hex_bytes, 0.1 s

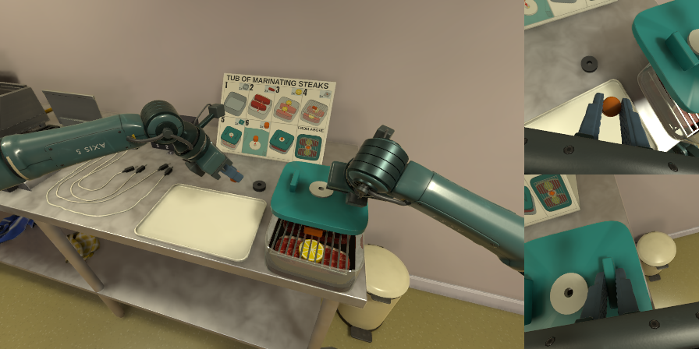R 196 354 401, 18 76 62, 95 2 -30, 13. L -66 350 455, 51 79 34, 56 0 -83, 22. Base. Head 14 38. Camera 1328, 0 61 79, 100 0 0

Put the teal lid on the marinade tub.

7598067747F5807804EC57BE8397AB800800800D9C800800800800800
